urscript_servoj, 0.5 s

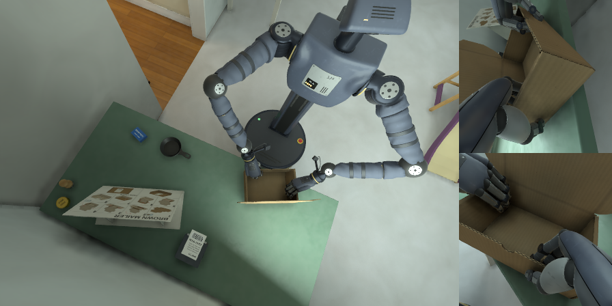R joints 86 24 -135 94 28 -6 98, 471 -18 822, -28 30 -91, 80 59 -5, 0, tips 17 39 124, 22 51 124, 2 50 124, -12 50 120, -27 48 109. L joints 55 57 -104 111 -10 -32 46, 475 190 811, 46 16 -88, -51 85 -11, 27, tips 15 -37 123, 21 -79 125, 4 -79 124, -13 -81 122, -28 -81 109. Torso joints 753. Base. Camera 791 -95 1981, -27 -9 -96, -49 87 5
servoj([1.5079, 0.4262, -2.3586, 1.6349, 0.4906, -0.1074, 1.7115]) # right
rq_move(255) # right
set_thumb([0.017, 0.039, 0.124]) # right
set_index([0.022, 0.051, 0.124]) # right
set_middle([0.002, 0.050, 0.124]) # right
set_ring([-0.012, 0.050, 0.120]) # right
set_little([-0.027, 0.048, 0.109]) # right
servoj([0.9680, 0.9921, -1.8087, 1.9421, -0.1682, -0.5582, 0.8115]) # left
rq_move(184) # left
set_thumb([0.015, -0.037, 0.123]) # left
set_index([0.021, -0.079, 0.125]) # left
set_middle([0.004, -0.079, 0.124]) # left
set_ring([-0.013, -0.081, 0.122]) # left
set_little([-0.028, -0.081, 0.109]) # left
set_torso([0.753])
set_base([0.000, 0.000, 0.0000])

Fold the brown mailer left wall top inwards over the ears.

servoj([1.4828, 0.4215, -2.3592, 1.6150, 0.4874, -0.1061, 1.7098]) # right
set_thumb([0.020, 0.074, 0.105]) # right
set_index([0.020, 0.034, 0.115]) # right
set_middle([0.004, 0.041, 0.120]) # right
set_ring([-0.012, 0.048, 0.119]) # right
servoj([1.2350, 0.8392, -2.0092, 1.9395, 0.3110, -0.7854, 0.5209]) # left
rq_move(230) # left
set_thumb([0.015, -0.046, 0.119]) # left
set_index([0.021, -0.077, 0.125]) # left
set_middle([0.004, -0.072, 0.124]) # left
set_ring([-0.013, -0.072, 0.122]) # left
set_little([-0.028, -0.077, 0.109]) # left
set_base([0.000, 0.000, 0.0002])
